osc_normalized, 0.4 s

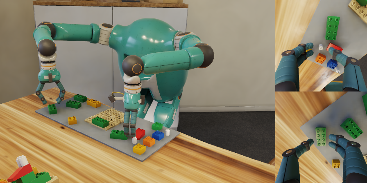R 580 -201 61, 0 0 -100, -77 64 0, 41, tips 0 -29 146, 12 28 146, -12 28 146. L 636 235 63, 0 0 -100, -94 -33 0, 40, tips 0 29 145, 12 -29 146, -12 -29 146. Base. Camera 1433 666 552, -83 -43 -36, -47 88 3

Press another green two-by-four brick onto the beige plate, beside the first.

[0.004, 0.002, -0.168, 0.000, 0.000, 0.000, 0.45, 0.000, 0.027, 0.001, 0.000, -0.023, -0.005, 0.000, -0.024, 0.001, 0.000, 0.000, 0.000, 0.000, 0.000, 0.000, 0.35, 0.000, 0.000, 0.000, 0.000, 0.000, 0.000, 0.000, 0.000, 0.000, 0.000, 0.000, 0.000]
